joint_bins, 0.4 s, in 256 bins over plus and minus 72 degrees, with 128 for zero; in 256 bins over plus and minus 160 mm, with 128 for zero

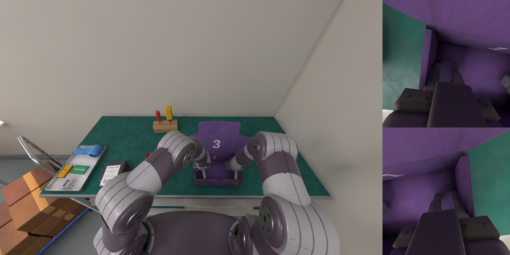R joints 9 3 68 90 58 2 -67, 414 -238 23, 30 -2 -95, 0 -100 2, 29. L joints -40 25 46 83 -41 15 78, 416 -56 25, 29 -1 -96, -1 -100 1, 29. Torso joints 664. Base. Head 1 44. Camera 23 -1 764, 72 1 -70, 1 -100 0

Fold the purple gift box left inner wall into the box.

103 133 120 134 161 120 118 81 145 112 143 135 110 119 131 81 128 128 128 128 128 128
